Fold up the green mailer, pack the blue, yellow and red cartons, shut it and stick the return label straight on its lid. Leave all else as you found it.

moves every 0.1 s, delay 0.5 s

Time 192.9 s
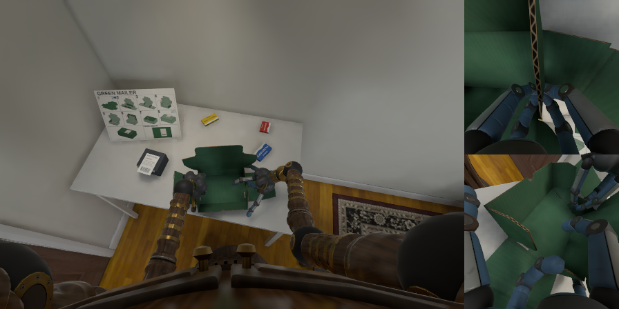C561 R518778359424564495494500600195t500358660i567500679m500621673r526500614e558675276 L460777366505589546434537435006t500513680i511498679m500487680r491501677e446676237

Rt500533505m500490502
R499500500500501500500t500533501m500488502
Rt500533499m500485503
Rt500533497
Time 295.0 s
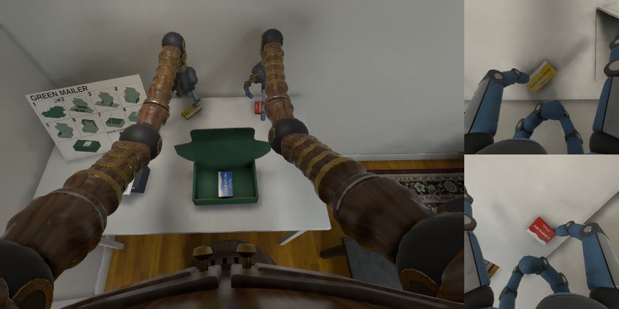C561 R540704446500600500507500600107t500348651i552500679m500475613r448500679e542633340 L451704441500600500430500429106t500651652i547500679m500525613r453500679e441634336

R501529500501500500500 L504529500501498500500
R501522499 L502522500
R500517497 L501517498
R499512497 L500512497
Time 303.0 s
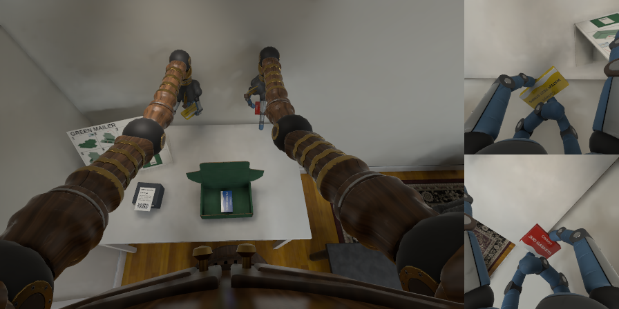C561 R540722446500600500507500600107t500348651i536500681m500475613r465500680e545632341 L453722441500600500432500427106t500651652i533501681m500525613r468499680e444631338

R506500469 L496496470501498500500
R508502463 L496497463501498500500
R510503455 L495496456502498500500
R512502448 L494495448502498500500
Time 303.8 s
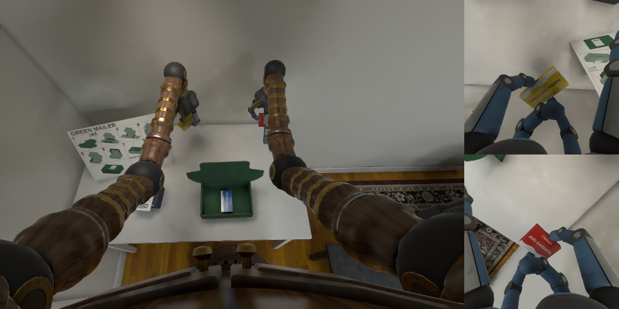C561 R545722422500600501507499600107t500348651i536500681m500475613r465500680e545656316 L451719419500600504435504424106t500651652i533501681m500525613r468499680e440657311

R516504438499497500500 L493495439501497500500
R514504438498496500500 L495497439502496499500
R512505437498496500500 L498500438502494499500
R509509438499497500500 L503505440503490498500
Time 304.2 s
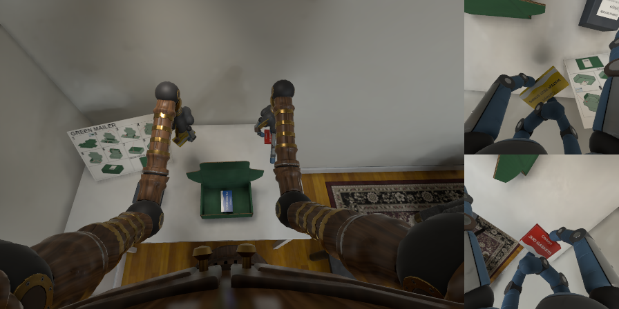C561 R550723397500600501504499600107t500348651i536500681m500475613r465500680e551669293 L448716394500600509438508422106t500651652i533501681m500525613r468499680e440670286

R505513439499498500500 L509511442505485497500
R500516440499498500500 L516518446506483496500
R497518440e528495446 L522523449505481495500
R498515454499499501500 L530527461502482496500
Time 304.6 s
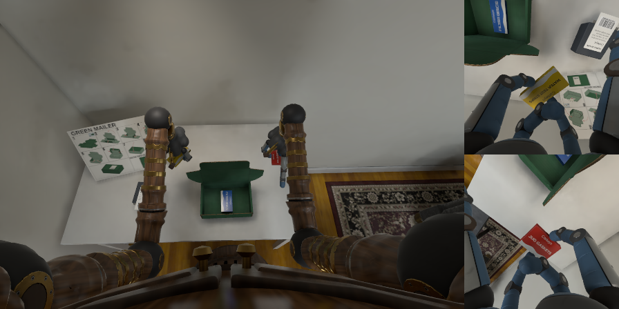C561 R556725371500600501499499600107t500348651i536500681m500475613r465500680e561676268 L446715368501599513443512418106t500651652i533501681m500525613r468499680e442676259

R499507478 L540531478498484498500
L547534493494487499500
L549534503492489499500
L549533507491490499500
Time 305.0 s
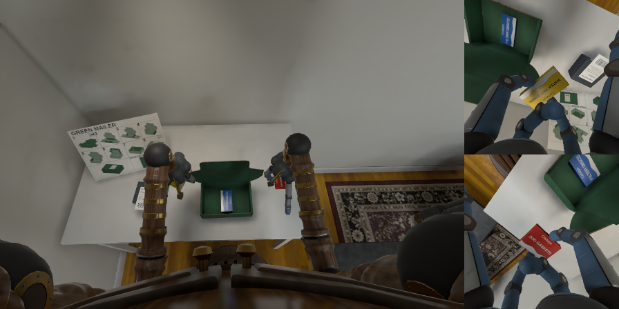C561 R556731345501600501496499600107t500348651i536500681m500475613r465500680e572676243 L452722346503598522467521408106t500651652i533501681m500525613r468499680e447675229

L549532506490491499500
L547532504491491499500
L544533503492492499500
L531534502494494498500
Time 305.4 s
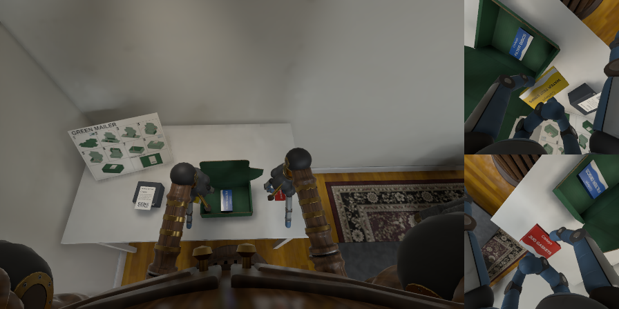C561 R556733340500600500496500600107t500348651i536500681m500475613r465500680e575675238 L471737341500599516488516402106t500651652i533501681m500525613r468499680e448675229

L514535501
L503536500
L499535499
L499530499
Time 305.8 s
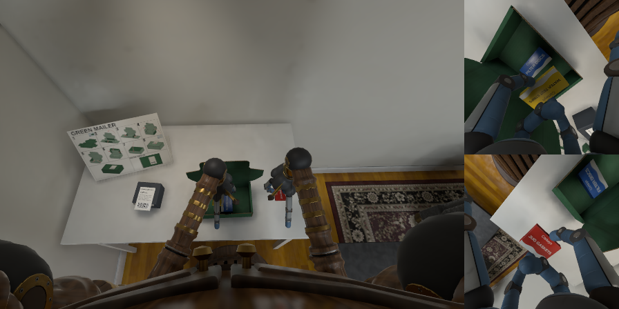C561 R556733340500600500496500600107t500348651i536500681m500475613r465500680e575675238 L492752342498600502502502400106t500651652i533501681m500525613r468499680e447677247

L499521499
L499511499
L499504499
L500500499500500500500
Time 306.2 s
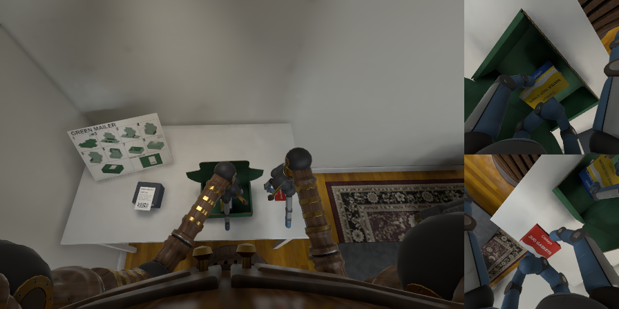C561 R556733340500600500496500600107t500348651i536500681m500475613r465500680e575675238 L496768343499600499504499400106t500651652i533501681m500525613r468499680e447677254

hold
hold
hold
hold
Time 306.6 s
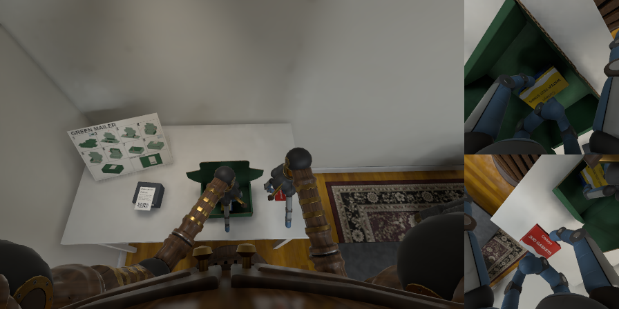C561 R556733340500600500496500600107t500348651i536500681m500475613r465500680e575675238 L496775343500600500504500400106t500651652i533501681m500525613r468499680e447677255

R499500500 L499500500
hold
L499499500
R499499499
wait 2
L499501499
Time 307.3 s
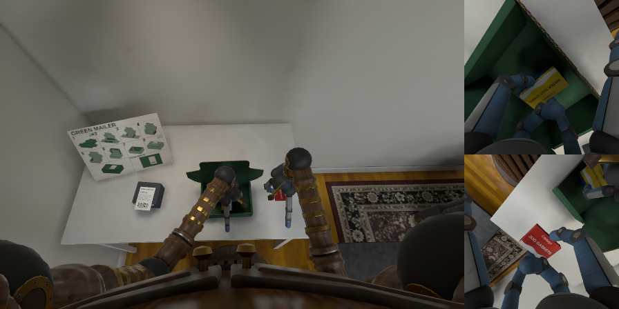C561 R556734340500600500496500600107t500348651i536500681m500475613r465500680e575675238 L496775343500600499504499400106t500651652i533501681m500525613r468499680e447677256

L499503499
hold
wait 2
Li504500500r496500500
hold
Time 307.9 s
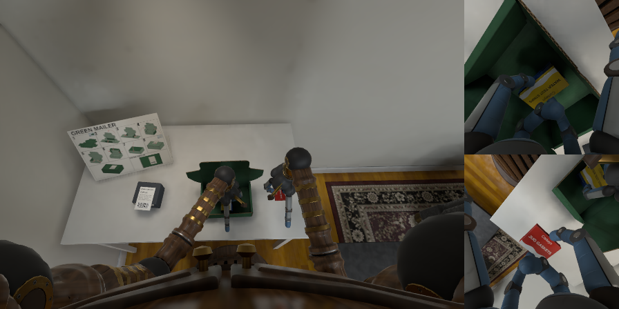C561 R556734340500600500496500600107t500348651i536500681m500475613r465500680e575675238 L496775343500600499504499400106t500651652i533501681m500525613r468499680e447677256

hold
Li504500499r496500499
Li504499499
Lr496501499
Li504499499r496501499
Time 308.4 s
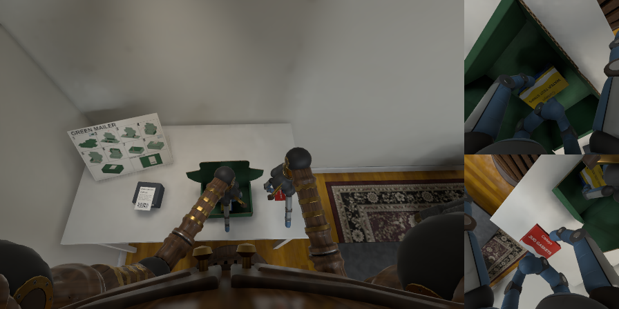C561 R556734340500600500496500600107t500348651i536500681m500475613r465500680e575675238 L496776343500600499504499400106t500651652i535501681m500525613r467499680e447676256

Li504500499
Lr496500499
Li504500500r496500500
Li505500500r495500500
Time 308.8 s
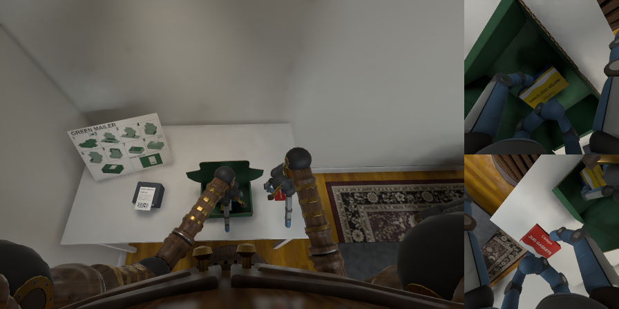C561 R556734340500600500496500600107t500348651i536500681m500475613r465500680e575675238 L496776343500600499504499400106t500651652i539501680m500525613r463499679e447677256

Lr495500500
L500498499r496500500
L500487499
L499474499
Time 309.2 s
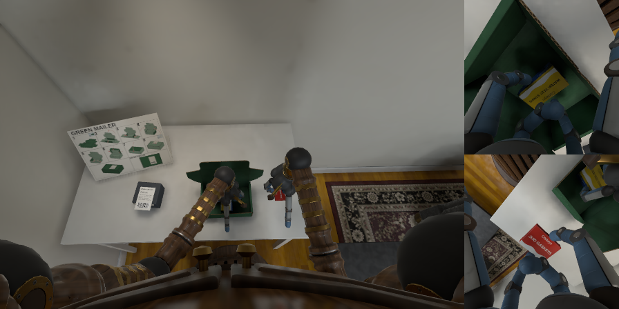C561 R556734340500600500496500600107t500348651i536500681m500475613r465500680e575675238 L496776343500600499504499400106t500651652i543500679m500525613r459500678e447677256

L499462500
L496457499501500500500
L479462496504500499500
R495501499 L460472493506500498500
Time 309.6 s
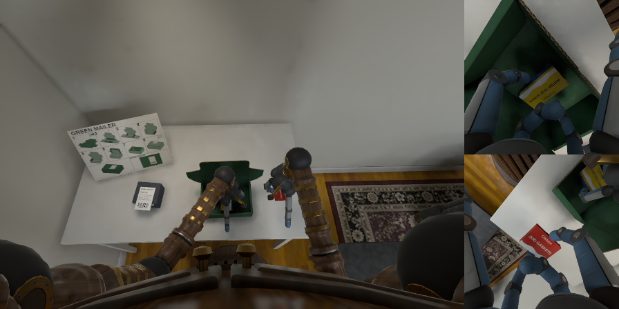C561 R556734340500600500496500600107t500348651i536500681m500475613r465500680e575675238 L496775343500600499504499400106t500651652i547500679m500525613r454500678e447676256

R473508500 L448480491508500497500
R450515501 L443485490509501497500e509493450
R440519503 L441488490510501498500
R438520503 L441488491510500498500
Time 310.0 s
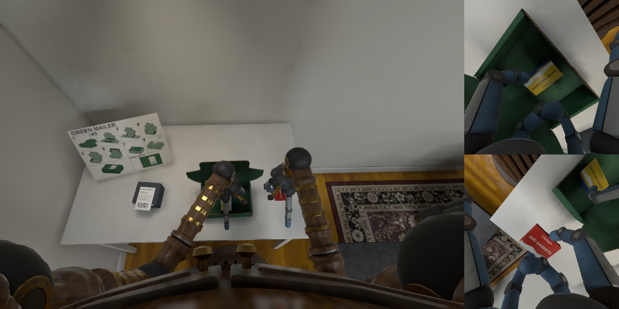C561 R556734340500600500496500600107t500348651i536500681m500475613r465500680e574675238 L494758343501600501504501400106t500651652i548500679m500525613r453500679e447677247

R439520503 L442488491510500497500
R440520502 L442488491510500497500
R440520502 L443487490510500498500
R442521501 L447488491509500498500
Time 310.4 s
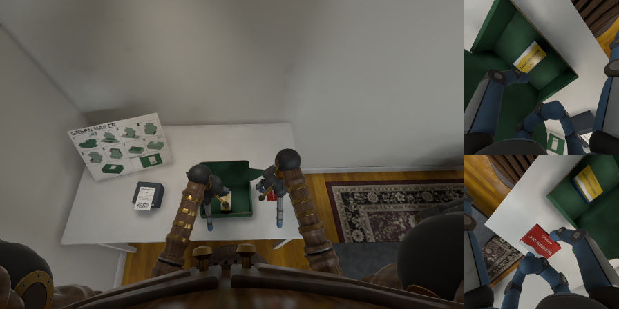C561 R541739341500600500496500600107t500348651i536500681m500475613r465500680e572676243 L472750340506599513503513401106t500651652i548500679m500525613r453500679e450674226

R452525501 L468493494506500499500
R465531501 L489497497
R482535500
R496535500
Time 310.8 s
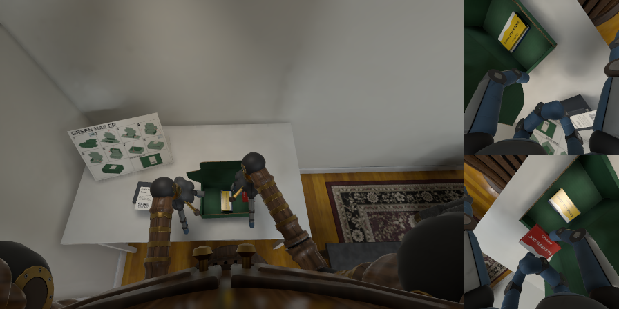C561 R515748342501600500496500600107t500348651i536500681m500475613r465500680e565677253 L447745337511595528504527404106t500651652i548500679m500525613r453500679e452670213

R502528499
R502518499
R501509499
hold
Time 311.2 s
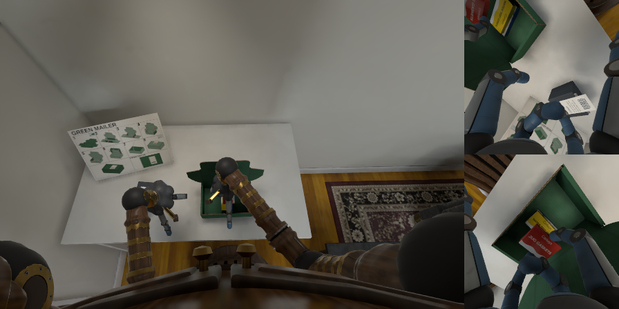C561 R496761344501600500496500600107t500348651i536500681m500475613r465500680e558677262 L436742336513593534504534406106t500651652i548500679m500525613r453500679e453669211

R501499499
hold
hold
hold
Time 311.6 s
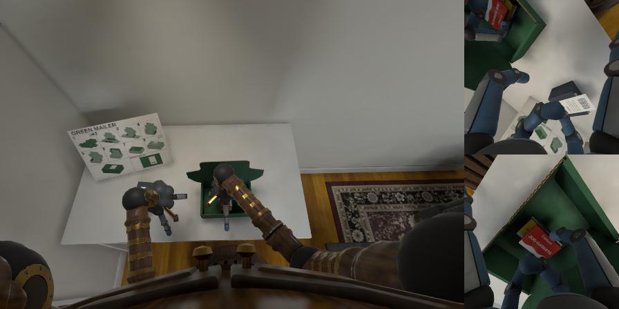C561 R496772343500600500496500600107t500348651i536500681m500475613r465500680e557676263 L436742336512593534504534406106t500651652i548500679m500525613r453500679e453669211

L502500499
R502499500
hold
hold
hold
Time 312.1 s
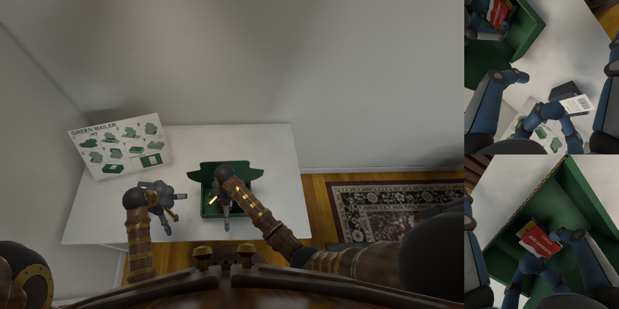C561 R496772343500600500496500600107t500348651i536500681m500475613r465500680e557676263 L436742336512593534504534406106t500651652i548500679m500525613r453500679e453669211

Ri504500499r496500499
hold
hold
Ri504500500r496500500
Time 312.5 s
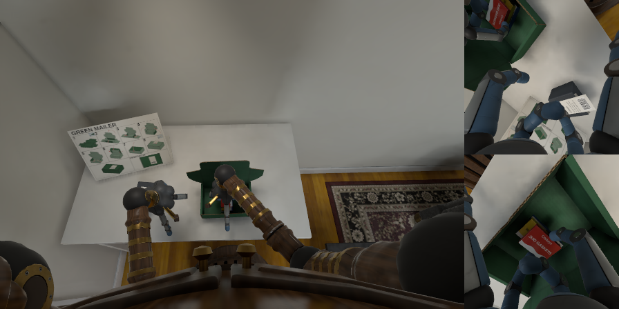C561 R496772344500600500496500600107t500348651i536500681m500475613r465500680e557676263 L436742336512593534504534406106t500651652i548500679m500525613r453500679e453669211

Ri504500499r496500499
hold
Ri503500499r496500499
Ri505500500r495500500
Ri505500500r495500500
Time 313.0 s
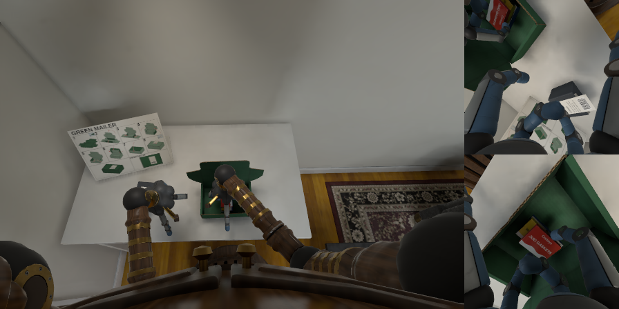C561 R496772344500600500496500600107t500348651i540500680m500475613r461500680e557676263 L436742336512593534504534406106t500651652i548500679m500525613r453500679e453669211

Ri505500500r494500500
Ri504500500
hold
Lt500491508i497500501m500499505r503500501
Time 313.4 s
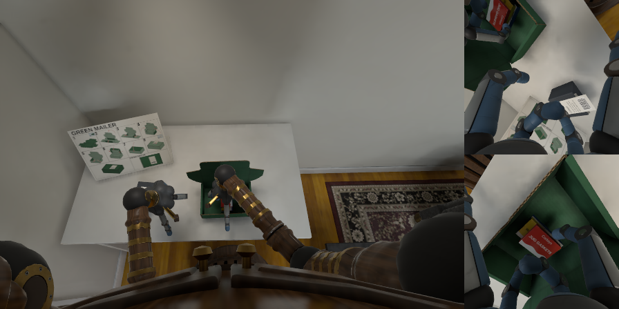C561 R496772344500600500496500600107t500348651i544500679m500475613r456500679e557676263 L436742336512593534504534406106t500651652i548500679m500525613r453500679e453669211

Lm500498507
Lt500492508i497500501m500498507r503500501
Lt500497503i496500500m500497507r504500501
Li495500500m500497507r504500500
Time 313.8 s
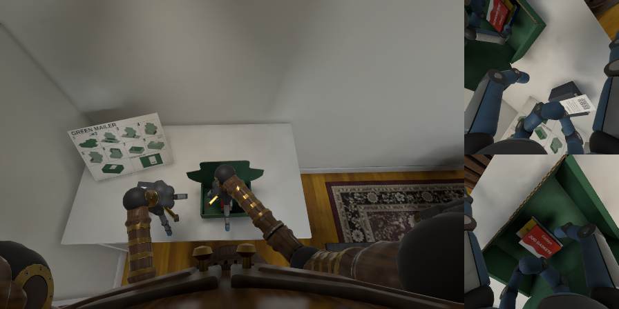C561 R496772344500600500496500600107t500348651i549500679m500475613r451500679e557676263 L436742336512593534504534406106t500651652i548500679m500525613r453500679e453669211

Lt500502499i495500500m500497507r505500500
Li495500500m500497507r506500499
Lt500500499i494500499m500497506r506500499
Lt500498501m500497506r505500499
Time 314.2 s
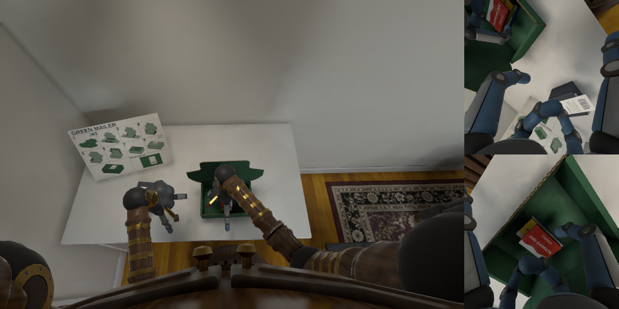C561 R496772344500600500496500600107t500348651i550500679m500475613r450500679e557676263 L436742336512593534504534406099t500642661i544500680m500523621r456500680e453669211

Lm500496507
Lm500496507
Lm500496506
Lm500496506
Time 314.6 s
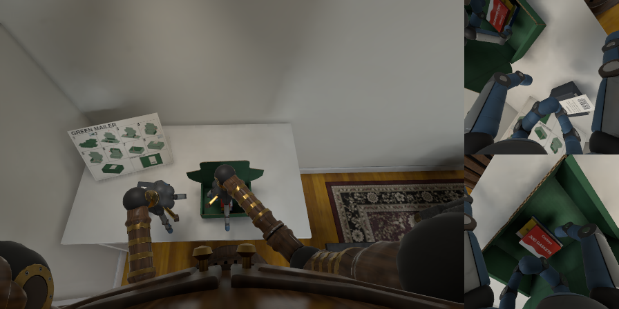C561 R496772344500600500496500600107t500348651i550500679m500475613r450500679e557676263 L436742336512593534504534406104t500643660i538500680m500520629r462500679e453669211

R500497499t500503502 Lt500497502m500487516
R500486499 Lm500487516
R501473499 L501499500500501500500m500486516
R506462500500497502500t500497498 L503496501500503499500m500484514
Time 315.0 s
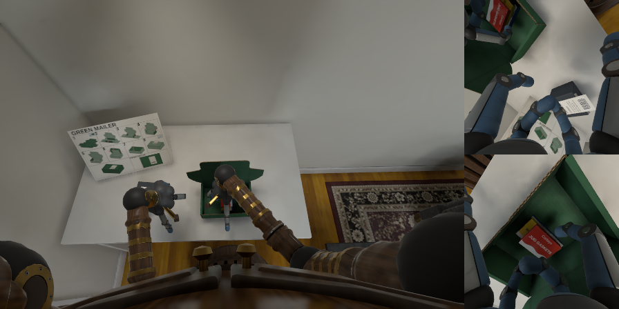C561 R496772344500600500496500600107t500348651i550500679m500475613r450500679e557676263 L436742336512593534504534406106t500641661i536500679m500516637r465500679e453669211

R513456501501494504500 L505492503499506497500m500483514
R525456504502488509500 L510485507498513495500m500482513
R535460507503482514500 L515480512497520493500m500481512
R541462508504479517500t500501500 L517477514496522491500m500480510
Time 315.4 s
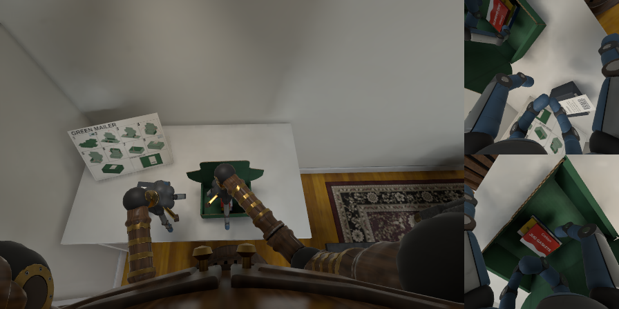C561 R496766344500600500496500600100t500355657i550500679m500475613r450500679e558677261 L437742336513593534504534406116t500638663i536500679m500503653r465500679e453669211

R542463508504479517500 L517476514496523490500m500479509
R542463508504479517500 L516476514496523491500m500478508
R541463509504479517500t500499499 L516477515496523491500m500478506
R541463509504478517500 L516477515496523491500m500477505
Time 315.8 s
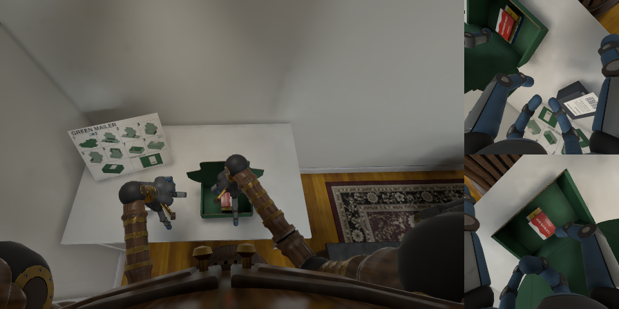C561 R505747346486599502478495597105t500350654i550500679m500475613r450500679e565677253 L441736339525593528488532406137t500638663i535500679m500482670r465500679e449672218

R538465508503480516500 L515478513496521491500m500477503
R523478505502488510500 L510486508497513494500m500476502
R508492501 Lm500476500
R501498498500499500500 Lm500476499
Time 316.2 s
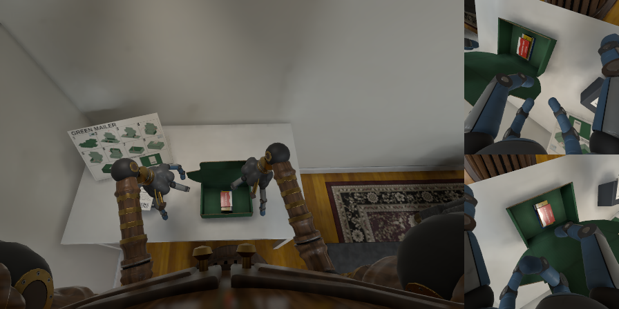C561 R522730349461592500452480585102t500353656i550500679m500475613r450500679e569676248 L448726345544589511461530413162t500638663i535500679m500456680r465500679e443676237

R500499497 L500498497500500500500m500476497
L500499498m500476496
Lm500476494
L500500500m500477492
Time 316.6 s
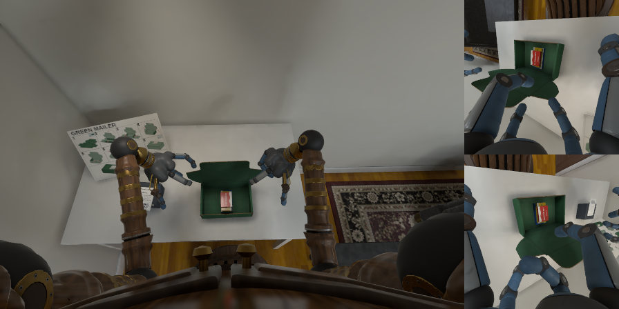C561 R532721351448585494441469574103t500352655i550500679m500475613r450500679e567677251 L453720347552585498447531421191t500638663i535500679m500428684r465500679e441677248

R500500500 L500500500m500477491
R500501500 L499500500m500478489
Lm500478488
L500500499m500483489
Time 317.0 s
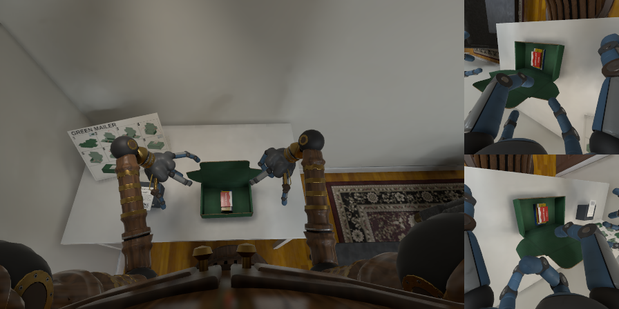C561 R532721351448585494440469574103t500352655i550500679m500475613r450500679e568677253 L453720348552585498447531421196t500638663i535500679m500399680r465500679e441677250

R500499499
hold
Rt500510508i488500500r512500501
hold
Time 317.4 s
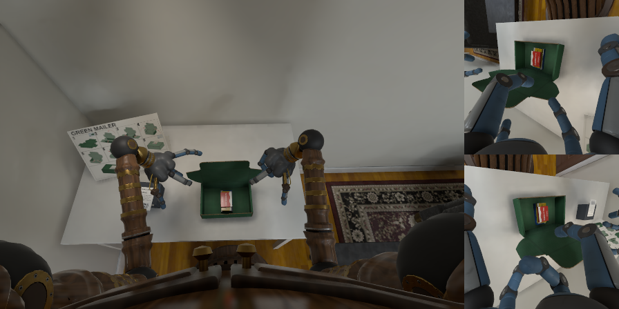C561 R532721351448585494440469574103t500352655i550500679m500475613r450500679e567677252 L453720348552585498447531421196t500638663i535500679m500372668r465500679e441677249

Rt500508507i487500500r513500500 Lt500499500
hold
Lt500499501
hold
